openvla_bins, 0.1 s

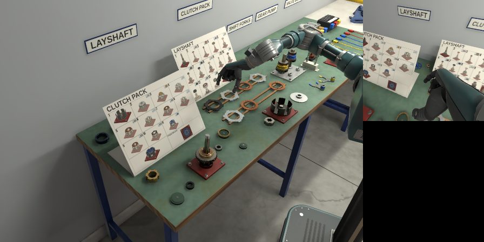R 195 -152 1329, -32 90 29, -71 -44 55, 49, tips 15 3 124, 15 91 125, 6 43 74, -10 41 65, -21 40 59. Base. Camera 930, -1 -78 -62

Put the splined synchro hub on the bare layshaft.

134 131 131 128 128 128 126 128 129 128 128 127 128 128 128 128 128 128 128 128 128 128 128 128 128
